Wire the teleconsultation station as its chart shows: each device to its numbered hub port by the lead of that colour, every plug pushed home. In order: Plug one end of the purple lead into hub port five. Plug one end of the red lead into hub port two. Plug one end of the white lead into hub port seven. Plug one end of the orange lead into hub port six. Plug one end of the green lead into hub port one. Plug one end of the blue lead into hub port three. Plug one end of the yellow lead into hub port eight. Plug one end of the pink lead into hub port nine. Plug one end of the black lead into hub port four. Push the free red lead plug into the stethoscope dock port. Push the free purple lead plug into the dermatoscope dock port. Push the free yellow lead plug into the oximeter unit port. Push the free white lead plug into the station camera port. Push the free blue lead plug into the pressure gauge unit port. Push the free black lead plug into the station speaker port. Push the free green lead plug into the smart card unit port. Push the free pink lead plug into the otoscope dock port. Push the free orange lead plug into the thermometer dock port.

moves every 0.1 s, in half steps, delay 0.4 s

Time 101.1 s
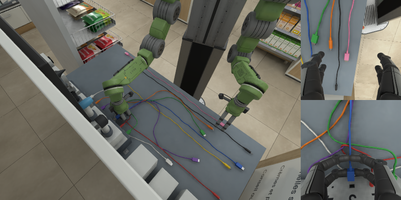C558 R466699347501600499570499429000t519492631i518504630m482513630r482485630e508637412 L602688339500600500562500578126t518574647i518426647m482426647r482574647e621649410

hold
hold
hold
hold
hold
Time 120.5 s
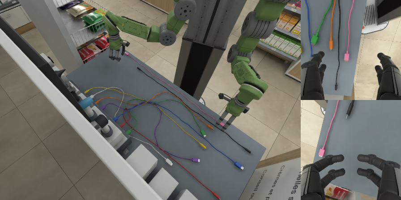C558 R454687448499600500466499406028t519478631i518522631m482522630r482478631e528643444 L602688339500600500562500578126t518574647i518426647m482426647r482574647e621649410

R534532547502530499500
R525524537502524499500
R514514520
hold
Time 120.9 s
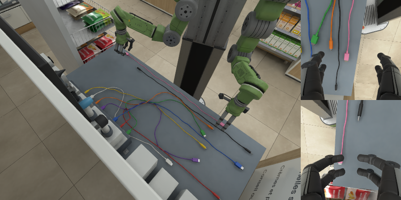C558 R463690461500600500442500418028t519478631i518522631m482522630r482478631e535643442 L602688339500600500562500578126t518574647i518426647m482426647r482574647e621649410

R501500502500500500500
hold
hold
hold
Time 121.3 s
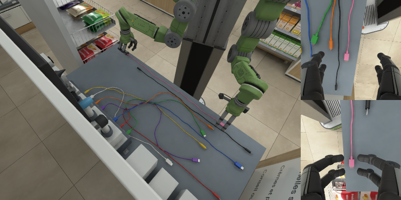C558 R468694467500600500432500427028t519478631i518522631m482522630r482478631e538644440 L602688339500600500562500578126t518574647i518426647m482426647r482574647e621649410

hold
R500500500
R498500501
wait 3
R502514496501502502500
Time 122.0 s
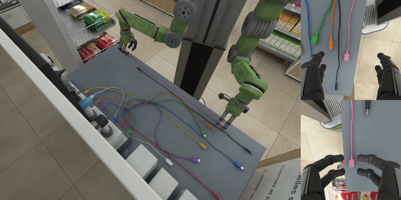C558 R467695467501600500432500427028t519478631i518522631m482522630r482478631e538644440 L602688339500600500562500578126t518574647i518426647m482426647r482574647e621649410

R504530492501504502500
R503540495
R503542497t500505500i500497500m500497500r500503500
R502538499t500507500i500495500m500495500r500505500
R500530500i500495500r500505500
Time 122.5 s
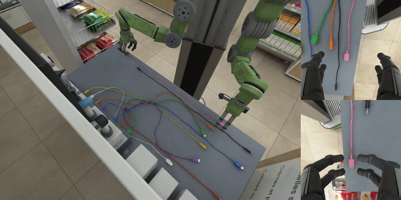C558 R467696467500600500431500427028t519478631i518522631m482522630r482478631e538644440 L602688339500600500562500578126t518574647i518426647m482426647r482574647e621649410

R500516500i500495500m500495500r500505500
Rt500502500i500495500m500495500r500505500
R503504500i500495500m500495500r500505500
Rt500502500i500495500m500501500r500499500
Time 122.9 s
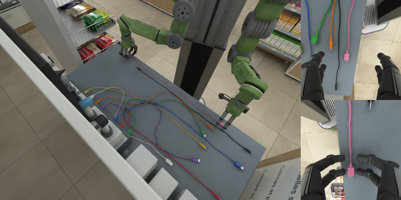C558 R468704466500600500430500428022t519482631i518520631m482520630r482481631e540645440 L602688339500600500562500578126t518574647i518426647m482426647r482574647e621649410

Rt500503500i500495500m500501500r500499500
Rt500504500i500495500
Ri500496500
Rt500503500i500496500
